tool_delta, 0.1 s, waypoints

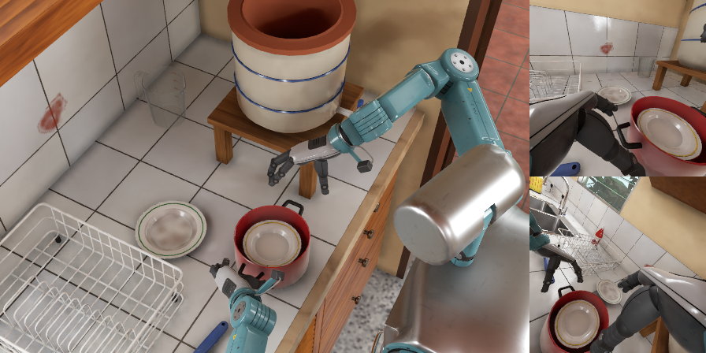R 68 1131 935, -19 98 -12, -98 -17 11, 96, tips 15 -12 123, 21 106 124, 4 106 125. L -48 1283 802, 34 72 61, 87 0 -49, 96, tips 15 12 123, 21 -106 124, 4 -106 125. Camera 2270, 0 76 65, 100 1 0

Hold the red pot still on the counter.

R512513548507490498500t500500500i500500500 L500500500500500500500t500500500i500500500m500500500
